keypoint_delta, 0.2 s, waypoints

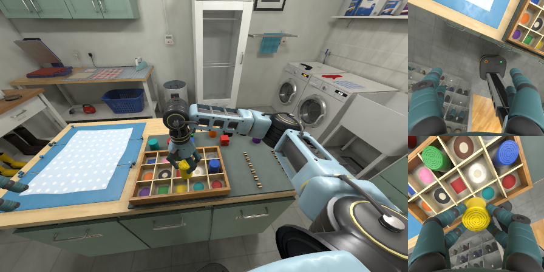R -69 414 308, 1 100 1, 92 -1 -40, 31, tips 19 -23 130, 19 24 131, -19 25 130, -19 -23 130. L -402 243 83, 0 100 0, 89 0 45, 112, tips 19 66 131, 19 -66 131, -19 -66 131, -19 66 131. Base. Head -26 41. Camera 581, 0 66 75, 100 0 0

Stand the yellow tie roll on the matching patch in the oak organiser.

R469547484510501493483501505t500509498i500485496m500487497r500514496 L500500500499499500499500500 B500500500
